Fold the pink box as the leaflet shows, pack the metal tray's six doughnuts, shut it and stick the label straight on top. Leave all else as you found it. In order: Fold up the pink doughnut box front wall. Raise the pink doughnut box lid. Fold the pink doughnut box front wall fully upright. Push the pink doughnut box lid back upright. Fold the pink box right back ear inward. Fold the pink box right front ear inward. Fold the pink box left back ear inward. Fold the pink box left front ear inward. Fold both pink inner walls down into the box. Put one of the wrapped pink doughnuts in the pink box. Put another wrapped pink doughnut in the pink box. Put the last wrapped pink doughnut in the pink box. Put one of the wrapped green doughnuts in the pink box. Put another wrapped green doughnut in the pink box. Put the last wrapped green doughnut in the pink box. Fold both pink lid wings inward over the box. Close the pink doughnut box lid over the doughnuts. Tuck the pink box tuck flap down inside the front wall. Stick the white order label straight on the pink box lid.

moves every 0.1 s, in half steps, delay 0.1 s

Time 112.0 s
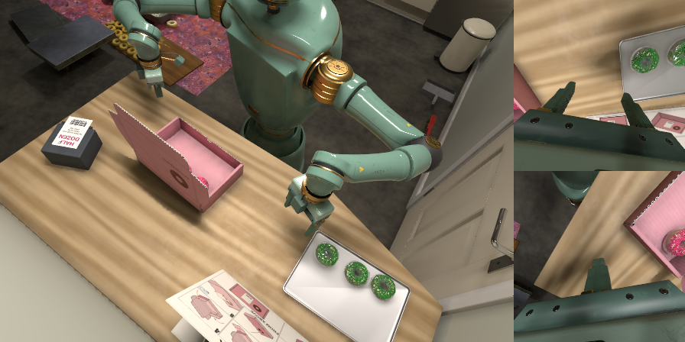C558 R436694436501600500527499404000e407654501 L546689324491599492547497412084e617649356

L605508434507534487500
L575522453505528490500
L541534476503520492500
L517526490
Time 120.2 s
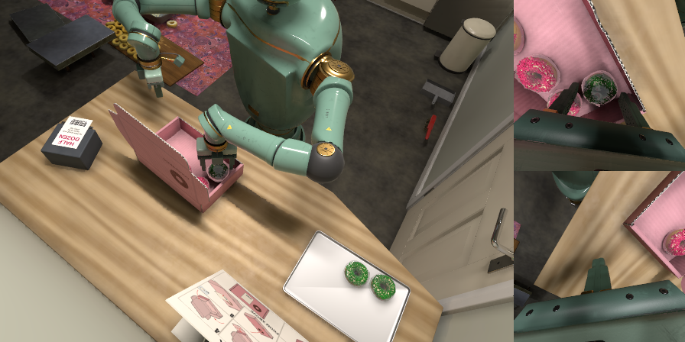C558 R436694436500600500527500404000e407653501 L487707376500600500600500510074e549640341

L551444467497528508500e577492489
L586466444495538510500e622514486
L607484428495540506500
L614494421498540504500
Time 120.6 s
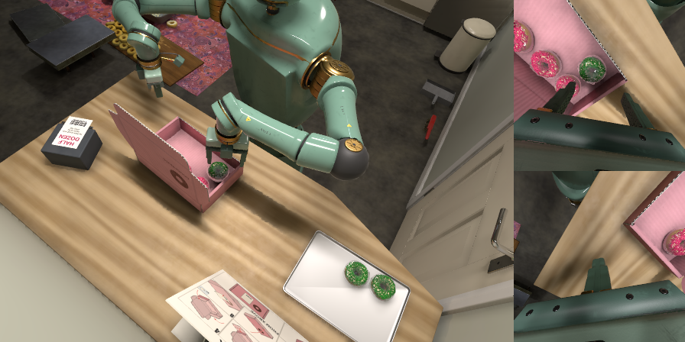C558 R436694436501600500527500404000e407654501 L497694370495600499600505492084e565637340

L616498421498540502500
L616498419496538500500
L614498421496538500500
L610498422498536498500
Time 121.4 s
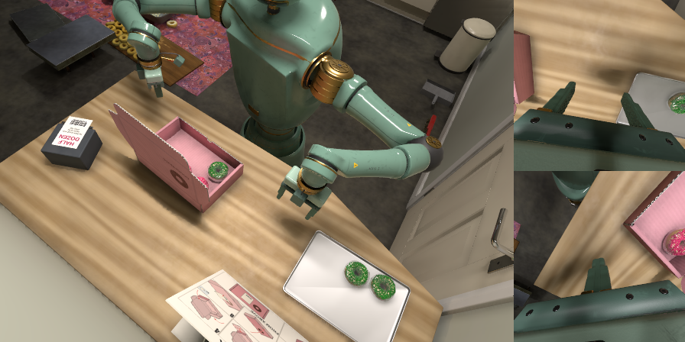C558 R436694436501600500527499404000e407653501 L545692335490600500578508438084e618650357

L605494416496540496500e526514525
L603494416496540496500e513508513
L601494415497542494500e504502502
L594496419497544494500e495500493
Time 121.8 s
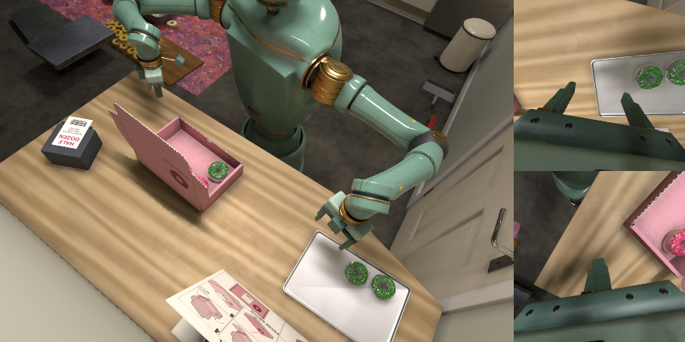C558 R436694436500600500527500404000e407654501 L570690314492600502552506415084e624652363

L584500424495544491500e487496487
L564510438495538489500e489496487
L540528462495528489500e495500493
L522530482495518491500e500502498
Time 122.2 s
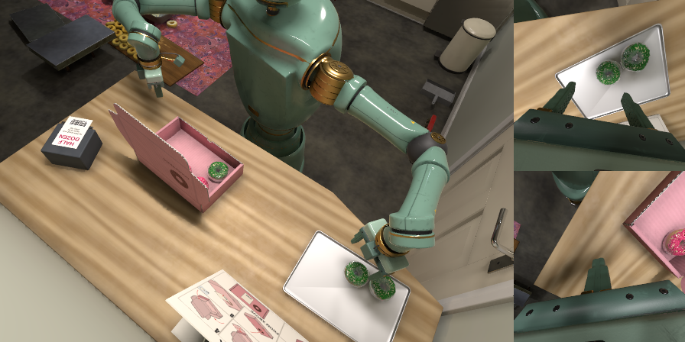C558 R436694436500600500527500404000e407654501 L585691300496600502527503404084e621652360

L511516493e504502502
Le504502502
hold
hold
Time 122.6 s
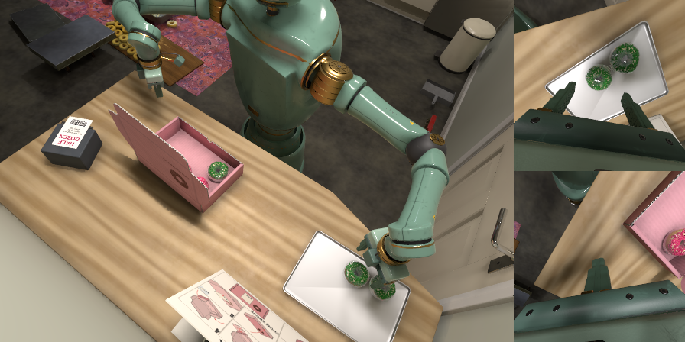C558 R436694436500600500527500404000e407654501 L587695297500600500519500402084e621652360

L500526502
L502552502
L504566502
L502570502
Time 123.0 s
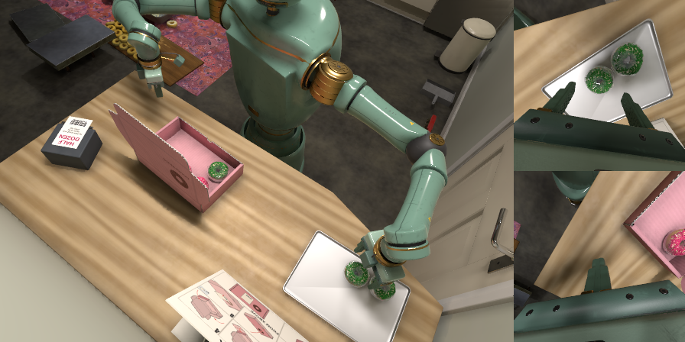C558 R436694436500600500527500404000e407654501 L587701298500600500519500402084e622653361

L500564502
L500552502
L502530500
L502508500
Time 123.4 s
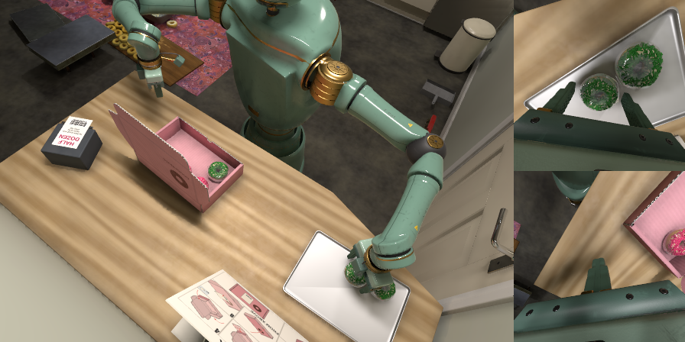C558 R436694436500600500527500404000e407654501 L587715298500600500519500402084e622653361

hold
L500498502500500500497
hold
L500498500500500500497
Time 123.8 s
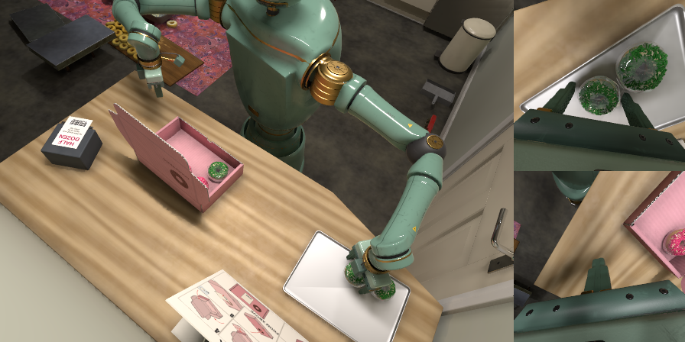C558 R436694436500600500527500404000e407654501 L588716298500600500519500402082e622653361

hold
L500498500500500502497
hold
L500500502500500500497
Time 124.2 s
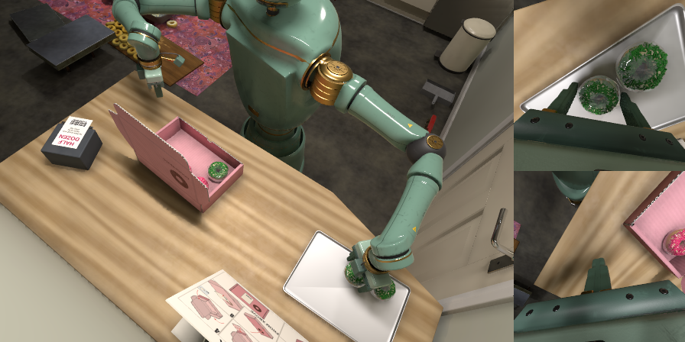C558 R436694436500600500527500404000e407654501 L588716298500600500519500402076e622653361

hold
L502500500500500500497
L502498500
L500498502500500500497
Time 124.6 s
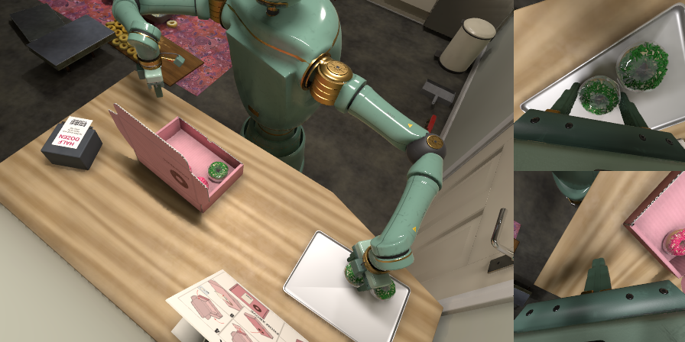C558 R436694436500600500527500404000e407654501 L588716298500600500519500402070e622653361

hold
L500500500500500500497
hold
hold
hold
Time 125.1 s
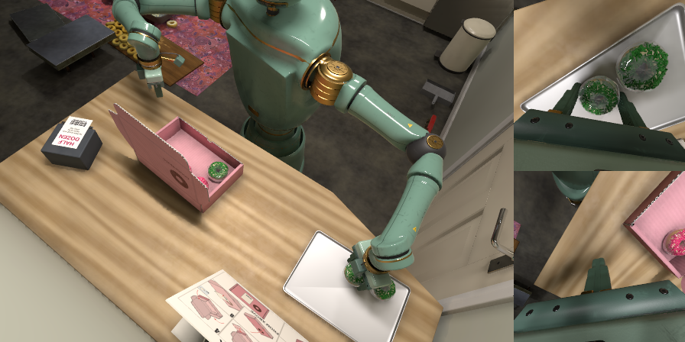C558 R436694436500600500527500404000e407654501 L587716298500600500519500402065e622653361

L502500500500500500497
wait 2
R500498502 L500466502500500500497
R498498502 L496432504500498500500
R496498504 L475412512500492500500
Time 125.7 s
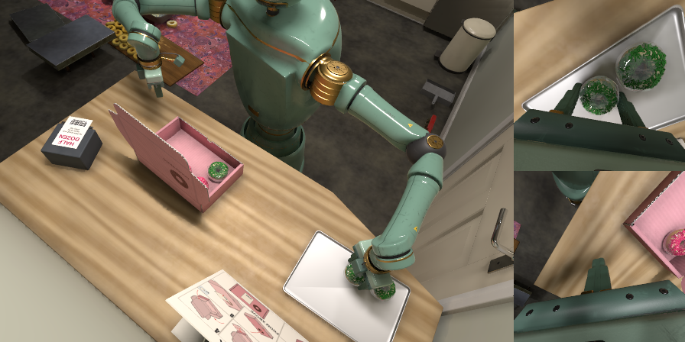C558 R436694436500600500527500404000e407654501 L587711298500600500519500402063e623653361

R496500504 L450410521500484498497
R496500504 L418430534500478498500
L391454548500476500500
R496498504 L378472556502474500500
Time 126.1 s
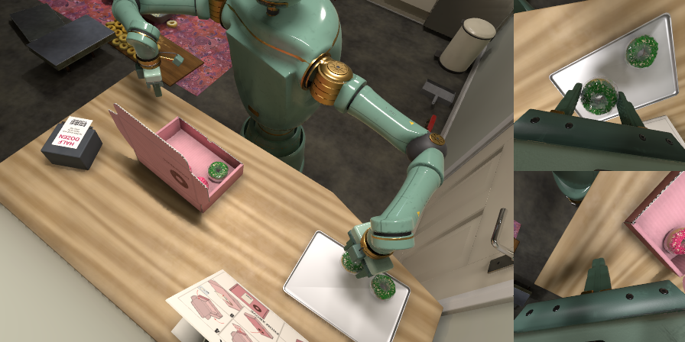C558 R435694437500600500527500404000e407654502 L577696302500600499530499405062e620651359

R496498504 L374480560502474500497
R496498504 L371484564502474500500
R494498503 L371488568502474500500e436486456
R494498503 L372490572502474500500
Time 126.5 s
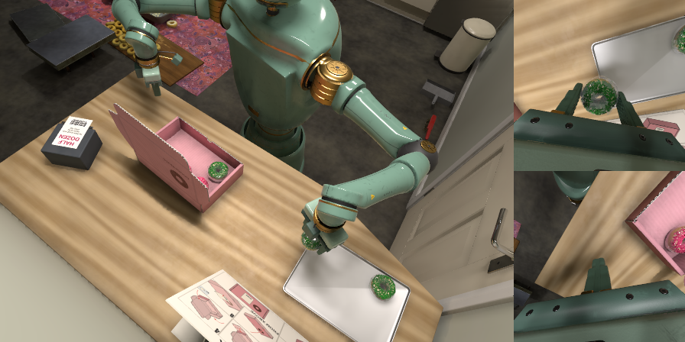C558 R434694437500600500527500404000e407654502 L549691315501600499548499413060e610650351

R496498504 L374488574502474500497
R496498504 L376492578502474502500
R494498503 L376492580500472502500
R493498505 L379492583500470502500
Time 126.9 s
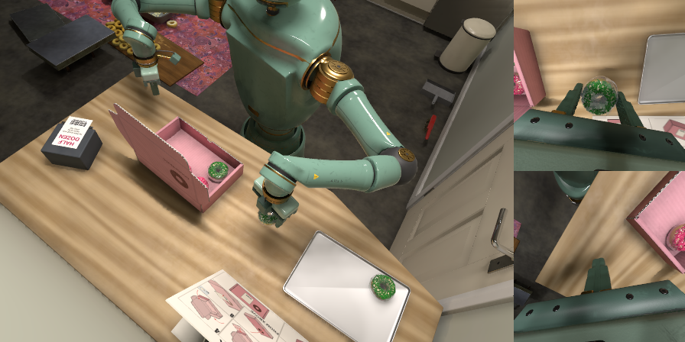C558 R433693438501600500527500404000e407653504 L522689331501600500565499424059e592646342

R493498505 L381494585502470502500
R496498504 L385494589502470502497
R496498504 L388492594502468502500
R495498506 L392492598502466502500
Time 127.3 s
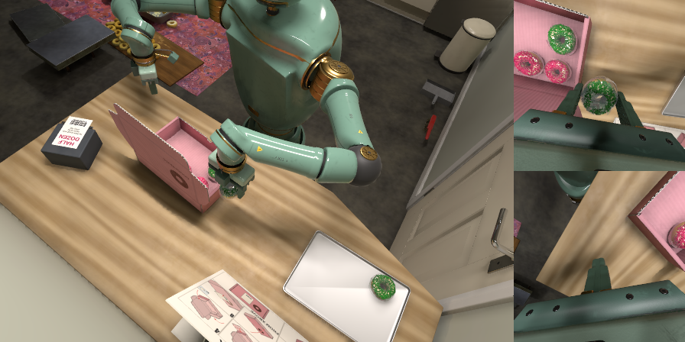C558 R431693439500600500527500404000e407653505 L493688352501600500583499444058e560638340

R496498504 L395492604500464500500
R496498504 L401494611500462502500
R496498504 L410496616500458502500
R498498504 L424502621502454502500
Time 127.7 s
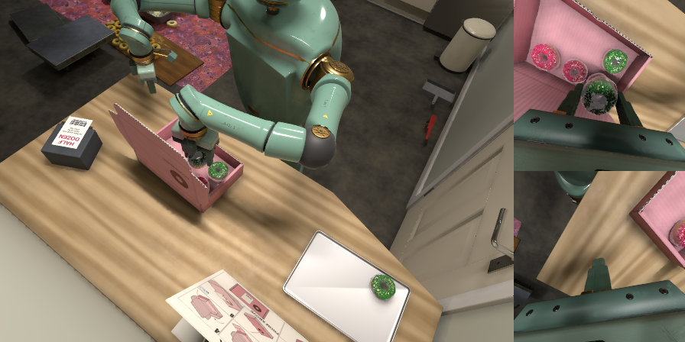C558 R430693439500600500527500404000e407653506 L473687372501600500594499465058e540632346

R498498502 L436514624502452502497
R498498502 L456548602500456502500
R498498502 L475576574500462504500
R498498502 L488584543502478502500
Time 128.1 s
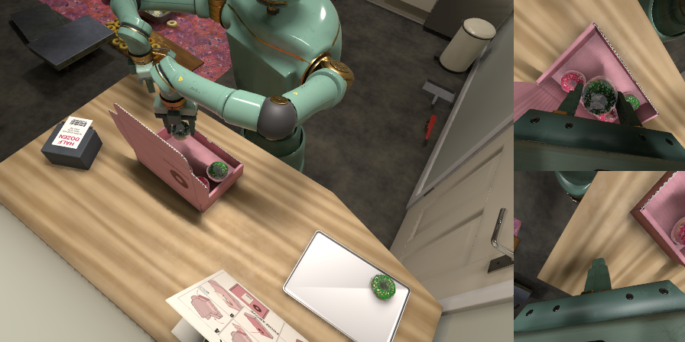C558 R429693440500600500527500404000e407653507 L459692396501600499600499500057e520627359

R498498502 L492580519
R498498502 L495568510e486552497
L497556506500500502500
R500498502 L498542502
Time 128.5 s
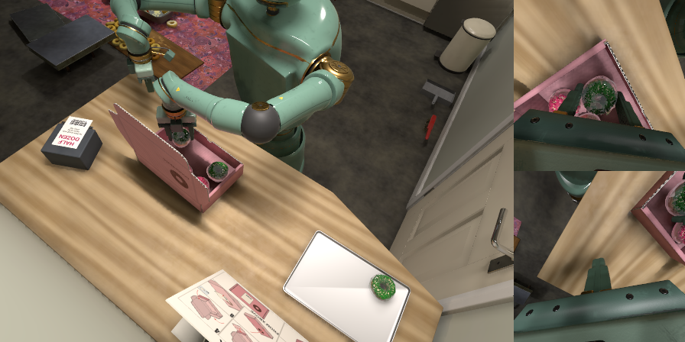C558 R428693440500600500527500404000e407653507 L456709402501600500600499509057e513637361

L500528502
L500514502
hold
hold
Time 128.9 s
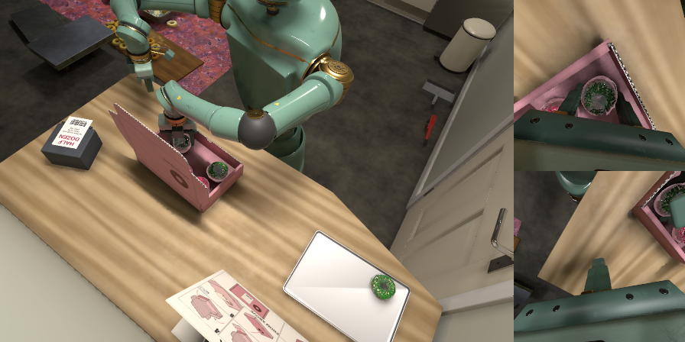C558 R428692440500600500527500404000e407653507 L456716402500600500600500509057e512641361

L502498500500500500517
hold
hold
hold
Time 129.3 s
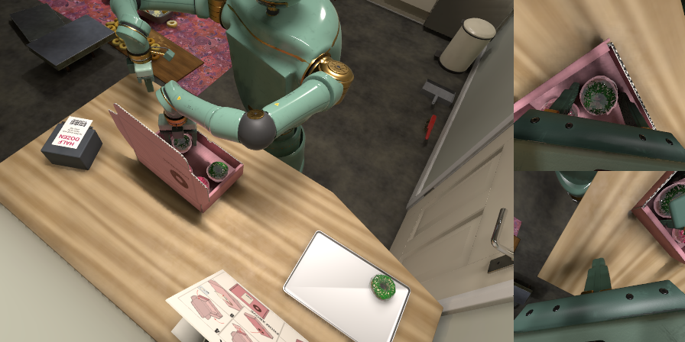C558 R428692440500600500527500404000e407653507 L456716402500600500600500509074e512641361

L500494500
L502470498
L504442496
L509424495
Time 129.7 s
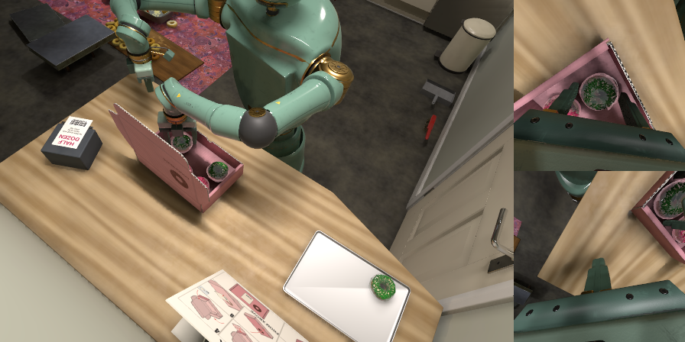C558 R428693440500600500527500404000e407653507 L456712402500600500600500509074e513639361

L511416493500502500510
L517406486500506500500
L529402475498512500500
L555418451496524500500
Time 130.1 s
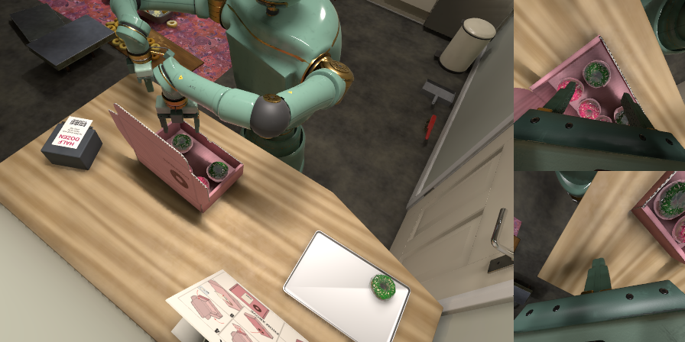C558 R428693440501600500527500404000e407653507 L459692399499600500600501506084e518628360

L580444425496534498500
L597474411496536498500e605510438
R500498500 L603496408496536498500
L605510408498534498500
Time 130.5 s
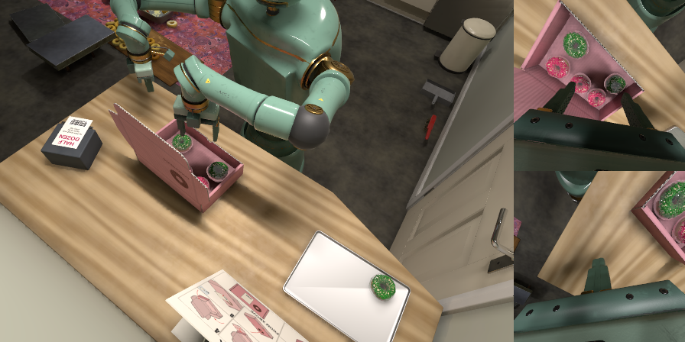C558 R428692440501600500527500404000e407653507 L477682383499600497598500482084e537623350

L609514410498532496500
L611516412498532496500
L609518412498530498500
L611518414498528498500
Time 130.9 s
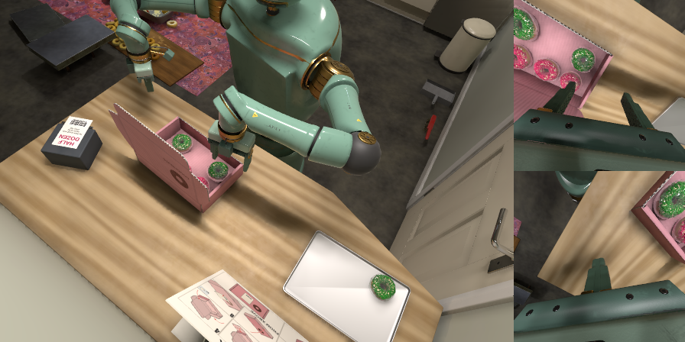C558 R428692440501600500527499404000e407653508 L501685363499600497591500458084e566631341

L613516415498528498500
L613514417498528496500
L613512417498528496500
L613510417498528498500
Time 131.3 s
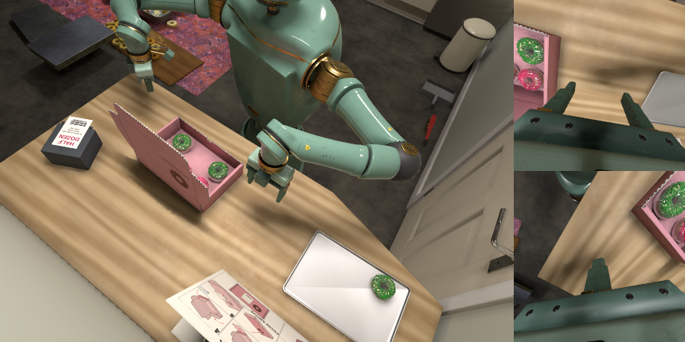C558 R428692440500600500527500404000e407653508 L528688342498600497578499437084e600644346

L615510417498528498500
L616508419498526498500
L616506419500526496500
L616504419500526496500
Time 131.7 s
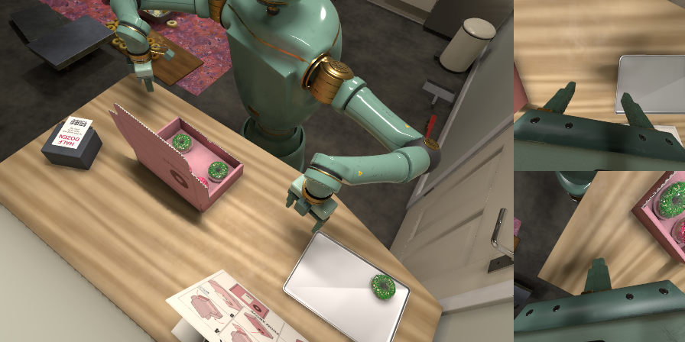C558 R428692440500600500527500404000e407653508 L549690326498600497565499424084e614649354

L616504419498526498500
L618502421498528498500e528514525
L618500423498528498500e515512513
L616498425498526496500e506506505
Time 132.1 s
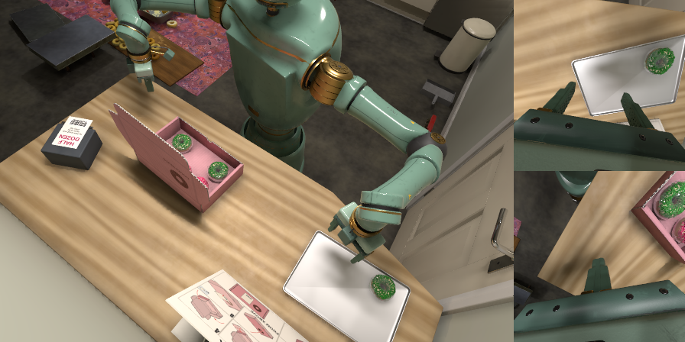C558 R428692440500600500527500404000e406653508 L575690308498600498547499412084e622653361

L613498429500526496500e496498496
L603500436500528498500e489494487
L588506444500526496500e483494484
L562520462498520496500
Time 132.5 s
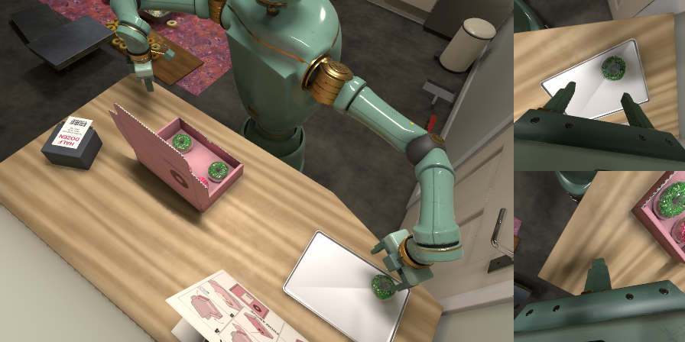C558 R428692440500600500527500404000e406653507 L600690291498600500526501403084e620652359

L536532479498514496500
L517522492
L506508499498502498500
hold
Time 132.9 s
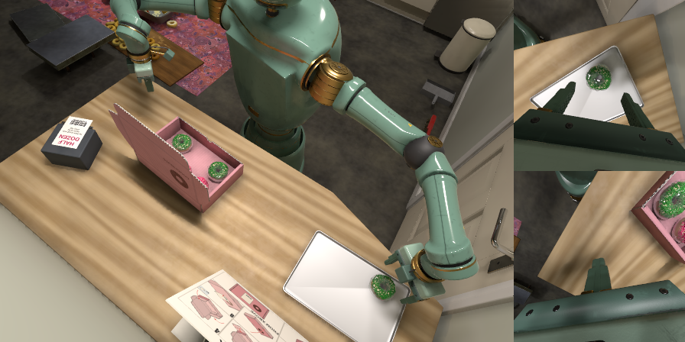C558 R428692440500600500527500404000e406653507 L604695289500600500520500402084e619652358

hold
hold
L500524502
L500552504
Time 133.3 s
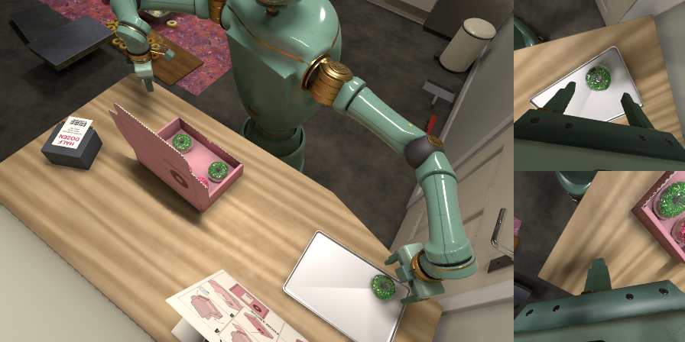C558 R428692440500600500527500404000e406653507 L604696289500600500520500402084e620652359

L502566502
L500570502
L502564502
L502552502
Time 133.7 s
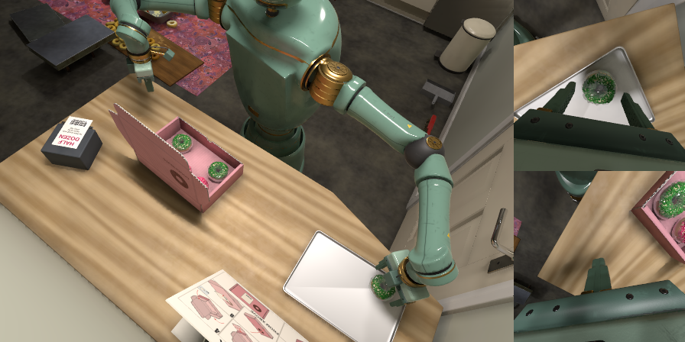C558 R428692440500600500527500404000e406653507 L604711289500600500520500402084e621654360

L500528500
hold
hold
L502498502500500500497
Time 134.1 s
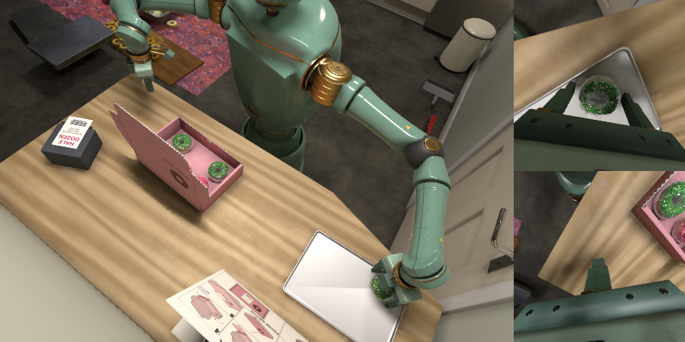C558 R428692440500600500527500404000e406653507 L604716289500600500520500402084e621654360

hold
L500500500500500500497
hold
L500498500500500500497
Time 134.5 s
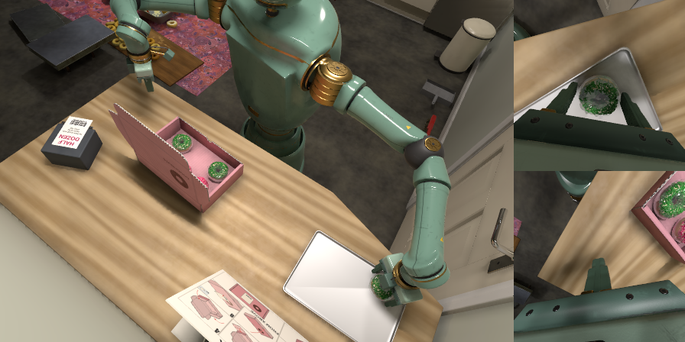C558 R428692440500600500527500404000e406653507 L604716289500600500520500402077e621654360

hold
L500498502500500500497
hold
L502500500500500500497
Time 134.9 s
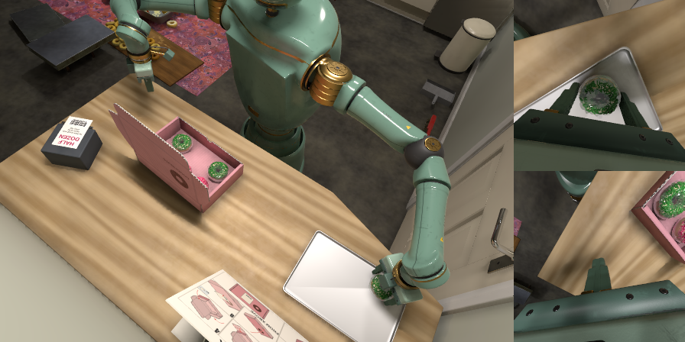C558 R428692440500600500527500404000e406653507 L604716289500600500520500402071e621654360

hold
L500500500500500500497
hold
L500498502500500500497
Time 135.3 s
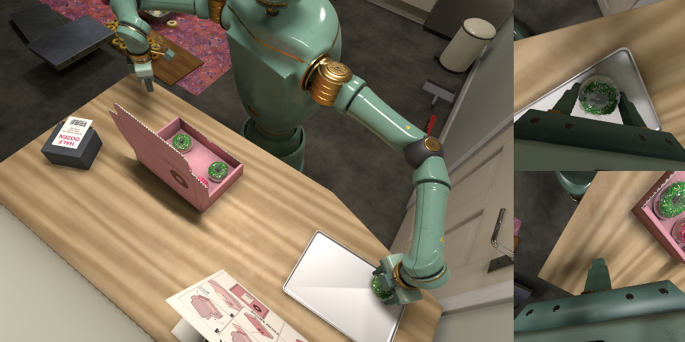C558 R428692440500600500527500404000e406653507 L604716289500600500520500402067e621654359

hold
hold
L500498500500500500497
hold
hold
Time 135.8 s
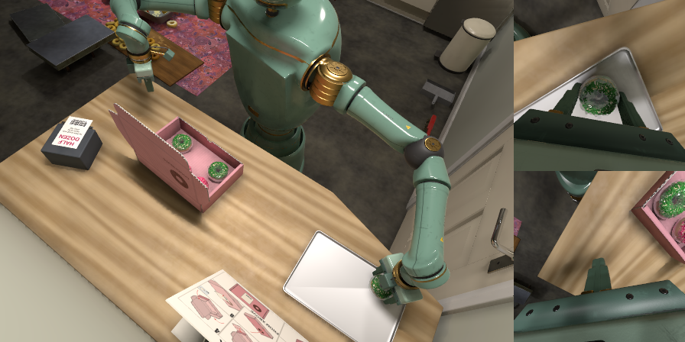C558 R428692440500600500527500404000e406653507 L604716289500600500520500402064e621654359

L502500502500500500497
hold
hold
L500498500500500500497
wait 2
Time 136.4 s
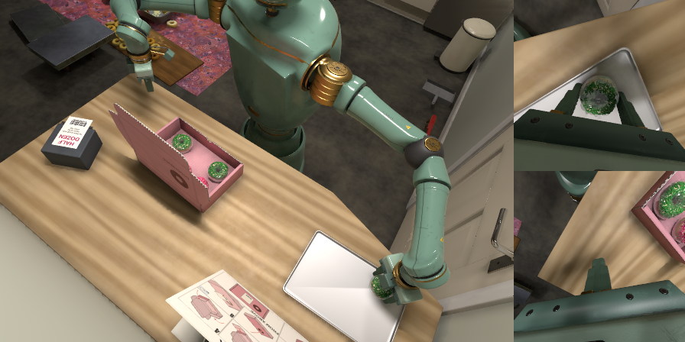C558 R428692440500600500527500404000e406653507 L604716289500600500520500402062e621654359

hold
L500500500500500500497
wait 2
L500464502
L496430504500500500497
L477412508500492500500
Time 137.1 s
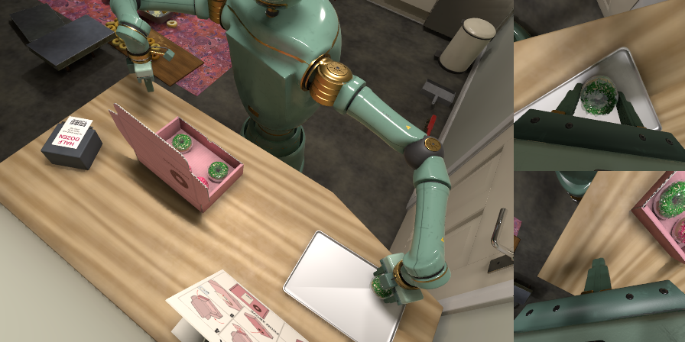C558 R428692440500600500527500404000e406653507 L604713289500600500520500402060e621654360

L454412516500482500500
L421434524502476500500
L394460532502472500500
L378480540502470500497
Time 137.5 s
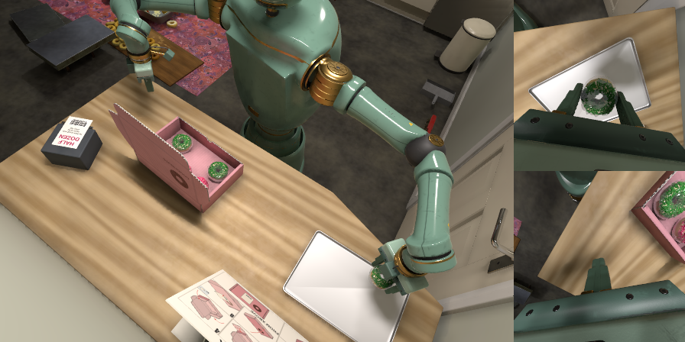C558 R428692440500600500527500404000e406653507 L594696293500600500531500405059e620652359

L369490549502468500500
L366494557502468500500
L367496561502470502500
L369496566502470502500
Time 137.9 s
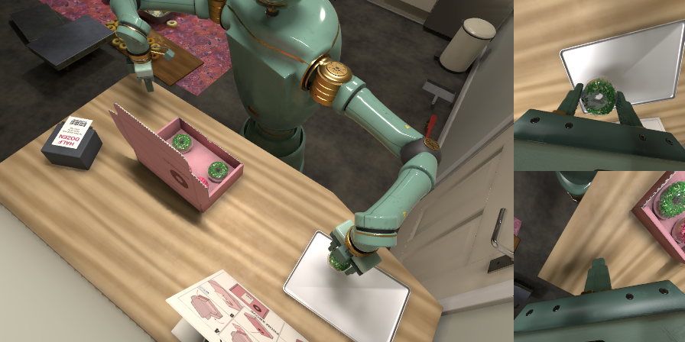C558 R428692440500600500527500404000e406653507 L566693303501600500552499415058e615651354

Re500502500 L370496572502468502500e445484465
L374496576502468502500
L378492579502468500497
L379492585502468500500
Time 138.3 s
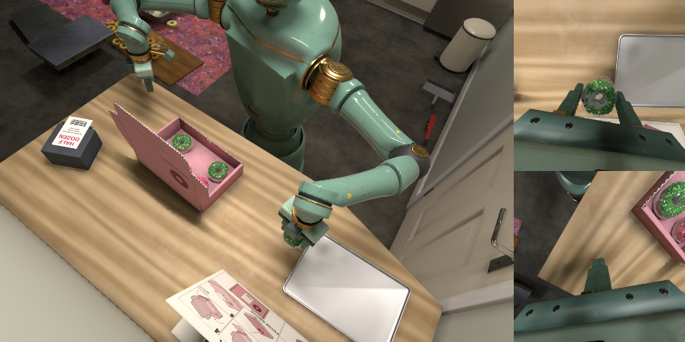C558 R428692440500600500527500404000e406654507 L538692318500600500571500430057e603648347

L381490589502468502500
L386490593502468502500
L390490598502468502500
L394486602502466502500
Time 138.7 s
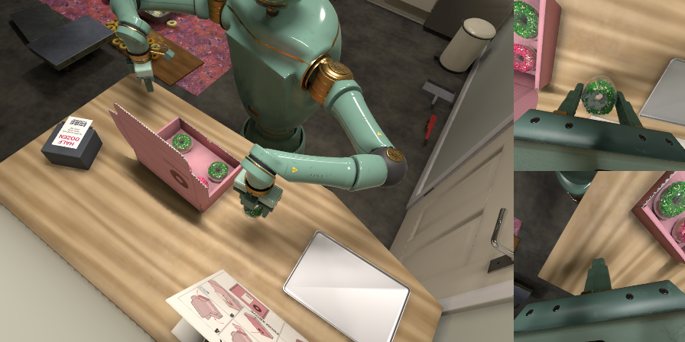C558 R428692440500600500527500404000e406654507 L512691337501600500586500449057e584643340

L399486609502466500500
L405486613502466500500
L410488618500464502500
L418494623500462502500
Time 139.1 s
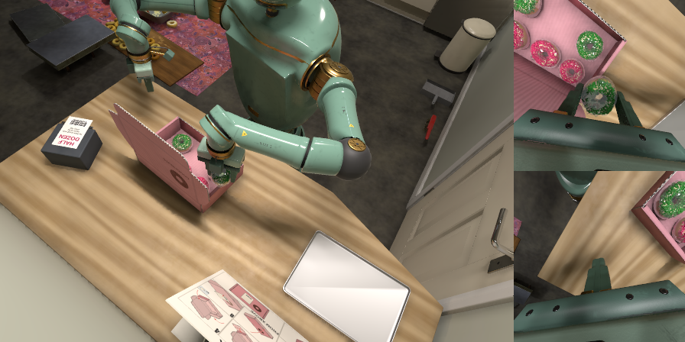C558 R428692440500600500527500404000e406654507 L490688360501600500596499473057e559635340

L428506622502460502500
L446538601502462502500
L467570573502470500500
L484584539502482502500
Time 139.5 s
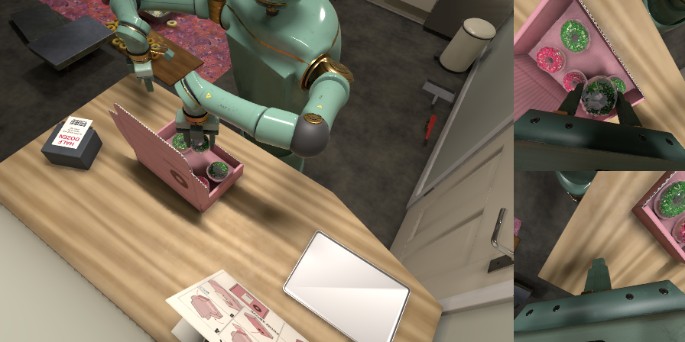C558 R428692440500600500527500404000e406654507 L473694386501600499600499504057e533629350

L495582514
L502570504
L502556502
L500542502500500500500
